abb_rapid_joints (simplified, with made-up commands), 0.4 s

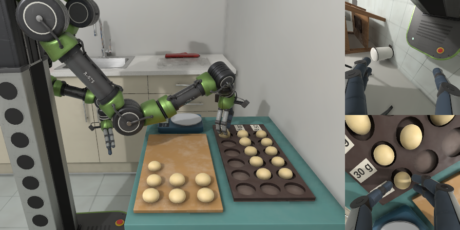R joints -9 27 89 28 -87 139, 641 -81 894, 0 0 -100, -56 -83 0, 41, tips 0 -29 145, 12 27 146, -12 29 146. L joints -4 -52 126 0 -74 -71, 148 129 713, 16 -63 -76, -19 74 -65, 126, tips 0 75 145, 12 -74 147, -12 -74 147. Torso joints 577. Base. Camera 383 -1051 1351, 5 93 -38, 100 -6 -2
T_ROB_R: MoveAbsJ [-9.0,26.7,89.5,27.8,-86.7,139.0], v10, fine, tool0;
T_ROB_R: g_MoveTo 40.7;
T_ROB_R: Set_thumb [0.0,-29.5,145.3];
T_ROB_R: Set_index [11.5,27.4,146.0];
T_ROB_R: Set_middle [-11.5,29.4,145.8];
T_ROB_L: MoveAbsJ [-4.5,-52.3,126.2,0.5,-73.8,-71.2], v10, fine, tool0;
T_ROB_L: g_MoveTo 126.1;
T_ROB_L: Set_thumb [0.0,75.2,145.4];
T_ROB_L: Set_index [11.5,-74.1,146.5];
T_ROB_L: Set_middle [-11.5,-74.1,146.5];
Set_torso [576.8];
Set_base [0.0,0.0,0.0];

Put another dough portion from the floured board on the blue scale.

T_ROB_R: MoveAbsJ [-5.3,20.9,105.6,28.5,-96.2,143.1], v200, fine, tool0;
T_ROB_R: g_MoveTo 55.9;
T_ROB_R: Set_thumb [0.0,-37.1,145.2];
T_ROB_R: Set_index [11.5,36.1,145.9];
T_ROB_R: Set_middle [-11.5,35.9,146.1];
T_ROB_L: MoveAbsJ [-4.6,-52.4,126.2,0.5,-73.7,-71.1], v10, fine, tool0;
Set_base [0.1,0.1,0.0];
